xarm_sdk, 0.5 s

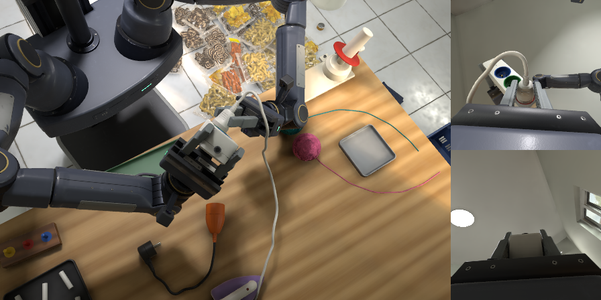R 551 -8 388, 17 47 87, 90 29 -33, 53. L 480 76 268, -22 -78 58, -92 -3 -39, 32. Camera 705 -193 960, -23 29 -93, 65 76 8
right.set_servo_cartesian([550.9, -8.5, 387.6, -20.8, -21.9, -63.8])
right.set_gripper_position(413)
left.set_servo_cartesian([480.1, 76.0, 267.8, -34.1, -45.5, 117.9])
left.set_gripper_position(248)

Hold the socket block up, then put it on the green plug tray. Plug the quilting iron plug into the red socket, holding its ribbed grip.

right.set_servo_cartesian([547.3, 0.5, 394.0, -19.2, -11.3, -67.1])
right.set_gripper_position(105)
left.set_servo_cartesian([481.0, 62.8, 261.1, -35.4, -46.9, 119.6])
left.set_gripper_position(0)
